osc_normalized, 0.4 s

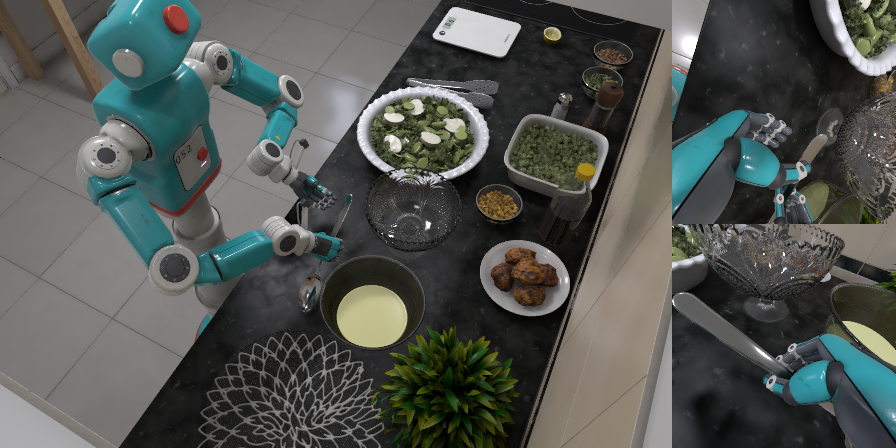R 371 40 962, -17 59 -79, 99 10 -14, 0, tips 11 21 82, 14 29 78, 3 29 77, -8 29 75, -18 46 72. L 324 119 998, 99 -8 -10, 6 -38 92, 31, tips 10 -11 82, 14 -51 83, 3 -51 83, -8 -52 81, -19 -53 72. Camera 719 -502 1936, -31 49 -82, 88 48 -4

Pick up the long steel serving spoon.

[0.001, 0.007, 0.001, 0.000, 0.000, 0.000, 1.00, 0.000, 0.000, 0.000, 0.000, 0.000, 0.000, 0.000, 0.000, 0.000, 0.000, 0.000, 0.000, 0.000, 0.000, 0.000, 0.005, 0.009, -0.004, 0.000, 0.000, 0.000, 0.03, 0.000, 0.000, 0.000, 0.000, 0.000, 0.000, 0.000, 0.000, 0.000, 0.000, 0.000, 0.000, 0.000, 0.000, 0.000]
